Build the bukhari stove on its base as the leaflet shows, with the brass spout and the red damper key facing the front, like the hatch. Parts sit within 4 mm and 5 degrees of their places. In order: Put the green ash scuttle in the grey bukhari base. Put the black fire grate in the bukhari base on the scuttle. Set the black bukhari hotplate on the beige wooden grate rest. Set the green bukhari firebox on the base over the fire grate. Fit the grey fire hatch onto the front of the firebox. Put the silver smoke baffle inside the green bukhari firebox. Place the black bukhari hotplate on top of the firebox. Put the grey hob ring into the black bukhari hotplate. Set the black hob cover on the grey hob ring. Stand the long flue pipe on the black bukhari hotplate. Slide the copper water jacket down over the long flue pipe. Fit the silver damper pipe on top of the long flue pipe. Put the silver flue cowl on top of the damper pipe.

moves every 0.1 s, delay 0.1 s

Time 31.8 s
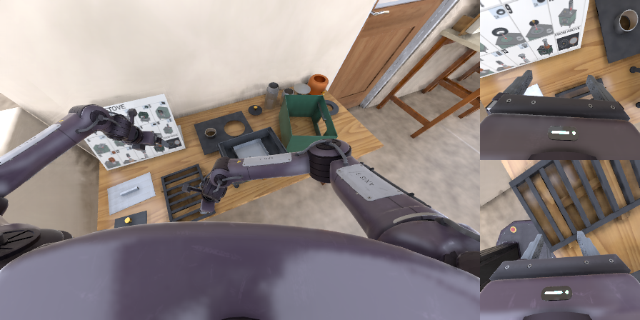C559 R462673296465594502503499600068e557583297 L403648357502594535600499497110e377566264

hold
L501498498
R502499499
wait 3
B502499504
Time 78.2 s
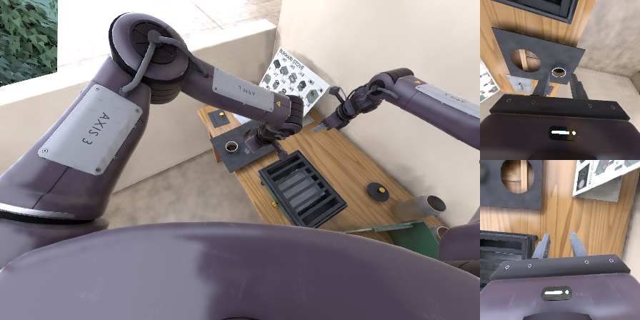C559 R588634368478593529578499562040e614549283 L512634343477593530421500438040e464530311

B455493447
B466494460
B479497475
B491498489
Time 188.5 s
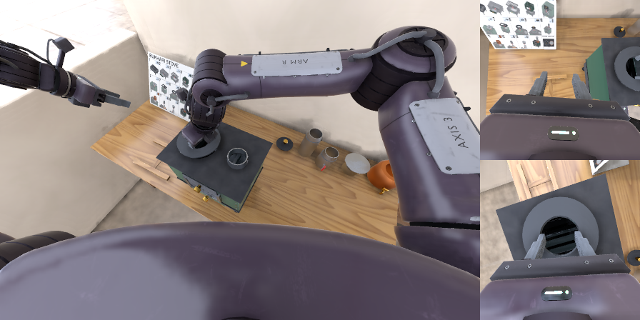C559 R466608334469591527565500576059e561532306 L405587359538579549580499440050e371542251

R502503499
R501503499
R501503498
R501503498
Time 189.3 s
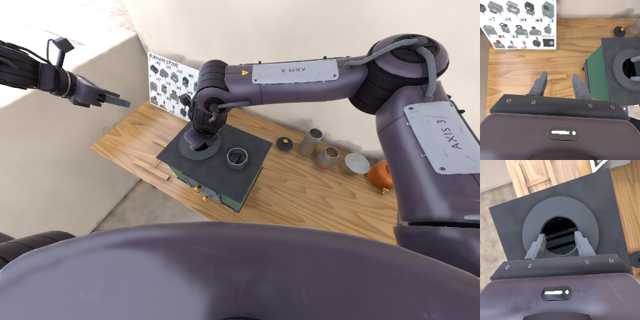C559 R467612334468591528565500576059e561534307 L405588359538579549580499440050e371542251

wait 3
R502498498500500500490
R501498498500500500490
R501498499500500500490
hold
hold
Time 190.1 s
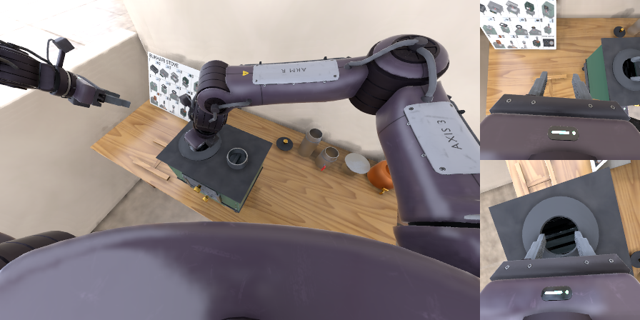C559 R467612334468591528565500576059e561535307 L405587359538579549580499440050e371542251

hold
hold
R501500498500500499491
hold
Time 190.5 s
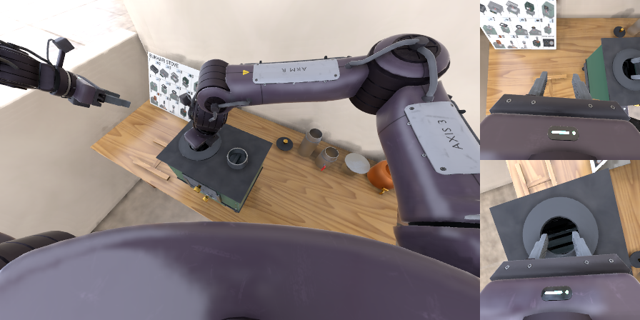C559 R467612334468591528565500576049e561534307 L405587359538579549580499440050e371542251

R501499499500500500500
hold
R502499499
hold
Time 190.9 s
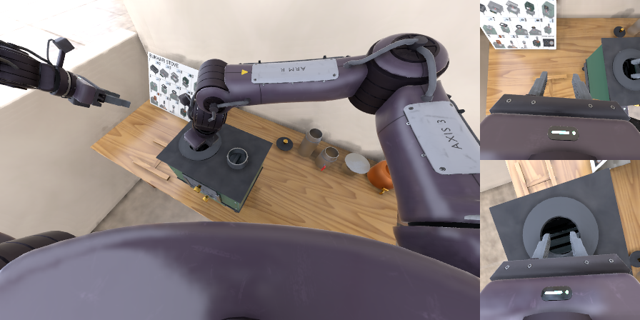C559 R467612334468591527565500576040e561534307 L405588359538579549580499440050e371542251

hold
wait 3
R502499498
hold
hold
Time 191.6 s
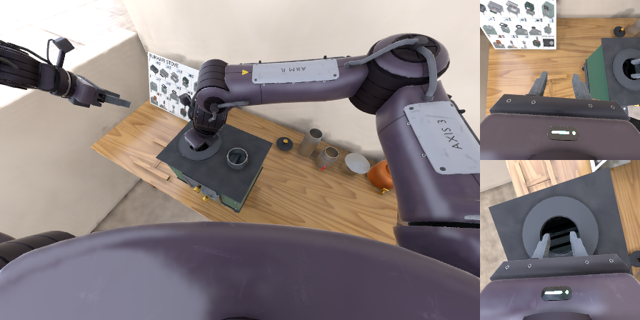C559 R467612334468591527565500576040e561534307 L405588359538579549580499440050e371542251

R505488496
R511477494
R523476499499504500500
R535480507498508499511
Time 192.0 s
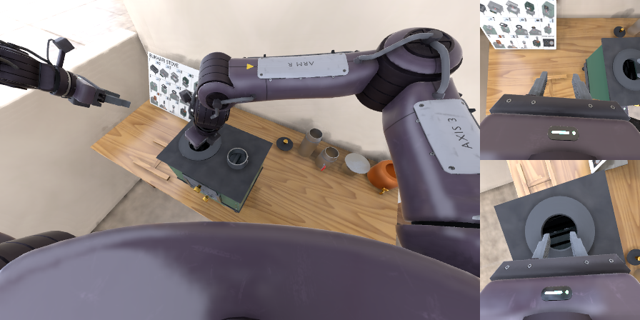C559 R469607332468591528565500576040e564532306 L405588359538579549580499440050e371542251

R544488516498511499500
R547496522497513499500
R548500524497514499500
R547500524498515498500
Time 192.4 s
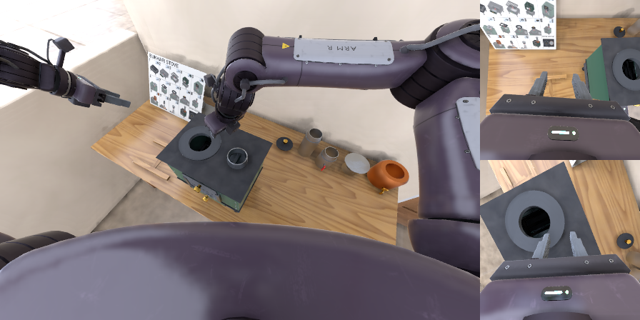C559 R487602339474592529577501564040e577530304 L405587359538579549580499440050e371542252

R547500524498515498500
R547499524498514499500e520499492
R548500523499514499500e520498491
R548500524499514499500
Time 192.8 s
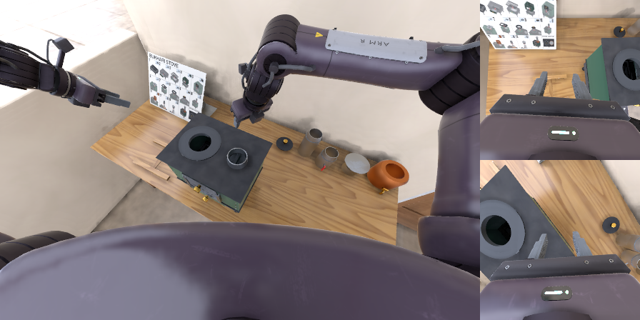C559 R508602350482594531589502545051e587530300 L405588359538579549580499440050e371542251

R548500524499514499500
R547503523500515499500
R544512522501516499500
R540523520501516499500
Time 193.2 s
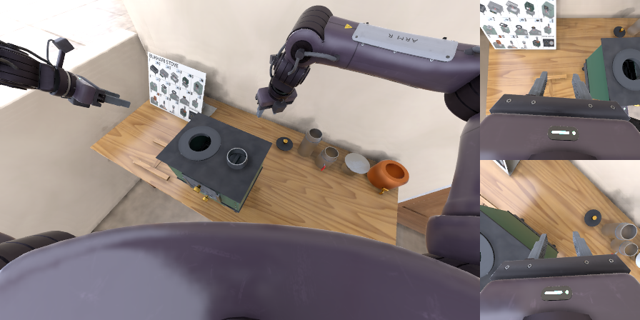C559 R528603361491594532597501524051e595531296 L405588359538579549580499440050e371542251

R534534516501516499500
R528540513502516499500
R523544511502515499500
R519546509502514500500
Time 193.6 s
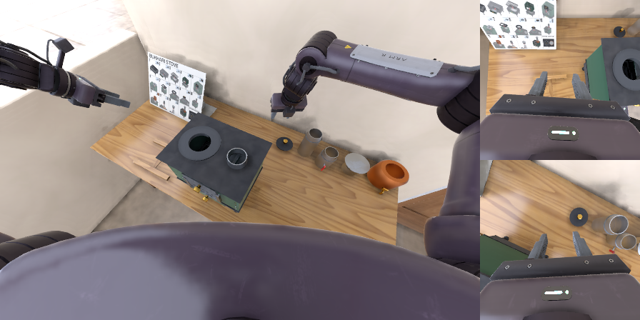C559 R544617369501594535600500499051e597538296 L405588359538579549580499440050e371542251

R519547508502514500500e493523505
R519547508503514500500e490523505
R518547508503514500500e489524505
R518547508502514500500e486526505
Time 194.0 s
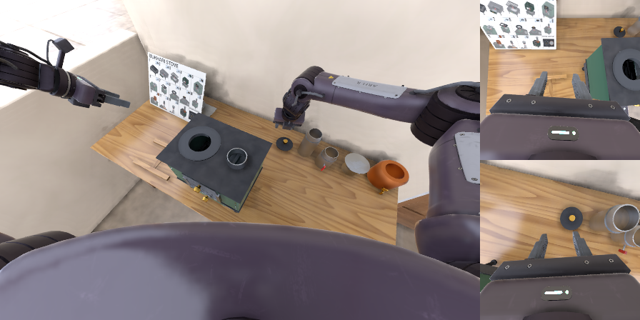C559 R552638373509593536597500477051e595547297 L405587359538579549580499440050e371543251

R518545508502514500500
R516542506502513500500
R513533505502510499500
R509522503502506500500
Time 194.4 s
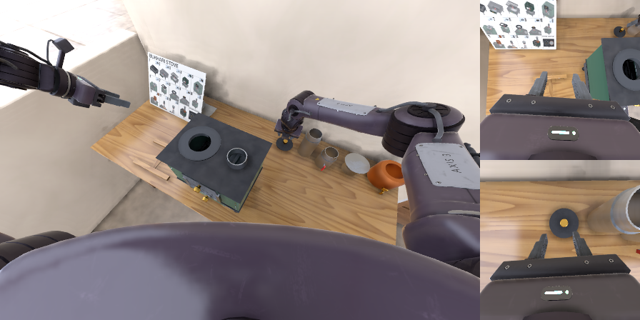C559 R560659377517592536590500457051e589559299 L405588359538579549580499440050e371543251

R504510501501503500500
hold
hold
hold
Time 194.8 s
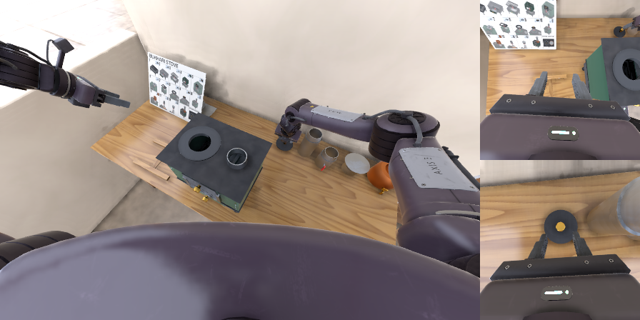C559 R562665378520591536588500452051e586563299 L405588359538579549580499440050e371543251

R503510503
R506521507
R506525507500500501500
R505522508
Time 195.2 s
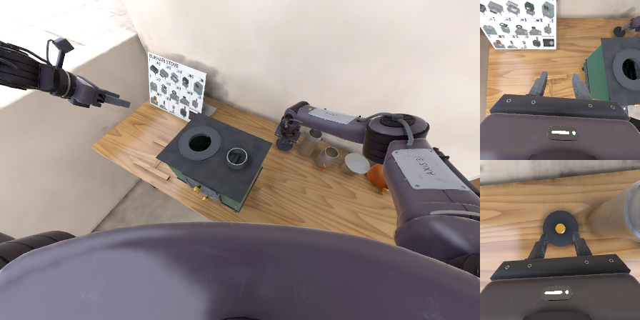C559 R564670380520591535588500452051e583566300 L405588359538579549580499440050e371543251

R505520507
R504516505
R502508502501500500500
R501501500
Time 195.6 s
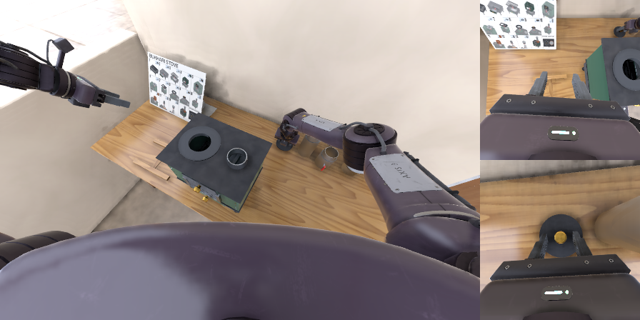C559 R566680383519592535588500452051e574573300 L405588359538579549580499440050e371543251

hold
R501499498500500500461
hold
hold
hold
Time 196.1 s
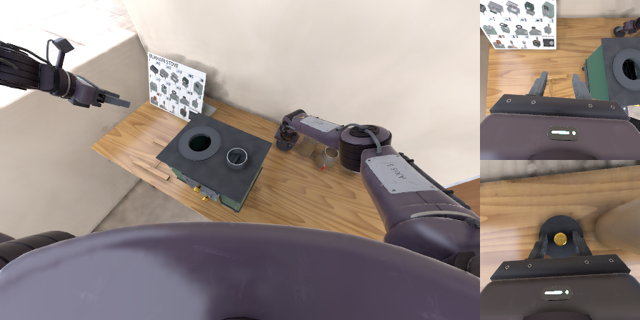C559 R566680384519591536587500452051e573574300 L405588359538579549580499440050e371543251

hold
hold
hold
hold
